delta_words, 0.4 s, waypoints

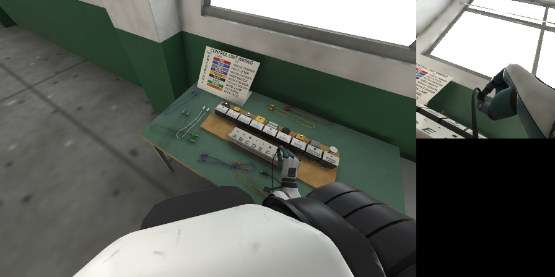R 352 607 318, 2 28 96, 8 -96 28, 2, tips 15 35 124, 16 59 126, 7 45 63, -10 43 56, -22 42 51. Base. Head -12 57. Camera 762, 0 84 54, 100 0 0

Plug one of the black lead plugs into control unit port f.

R right 20 down 4 away 3 cw 13 tipleft 14 close 2t501510497i502490497m500500500r500500500l500500500 B500500500
